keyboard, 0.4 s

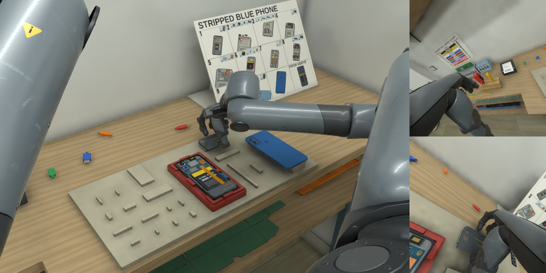R 31 635 958, 1 100 0, -45 1 89, 32, tips 17 13 110, 27 80 111, 6 44 75, -13 40 66. L -258 255 367, 0 100 0, 90 0 -43, 96, tips 17 13 122, 29 -106 123, 6 -107 125, -18 -107 121. Base. Camera 662, 0 55 84, 100 -1 0

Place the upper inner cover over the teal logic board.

R> f3
